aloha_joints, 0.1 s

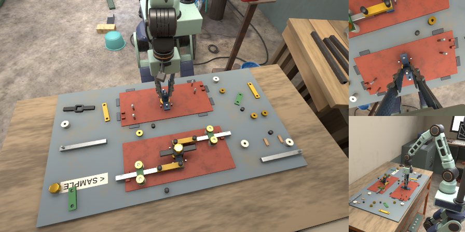R joints 16 24 5 122 -4 35 -8, 423 -84 82, 0 0 -100, -2 -100 0, 27. Torso joints 322. Base. Camera 856 -158 615, -50 14 -85, 22 97 2
[0.285, 0.419, 0.087, 2.124, -0.065, 0.605, -0.131, 0.19, 0.322, 0.000, 0.000, 0.000]

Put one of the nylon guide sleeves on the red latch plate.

[0.270, 0.377, 0.094, 2.089, -0.058, 0.680, -0.117, 0.21, 0.322, 0.000, 0.000, 0.000]
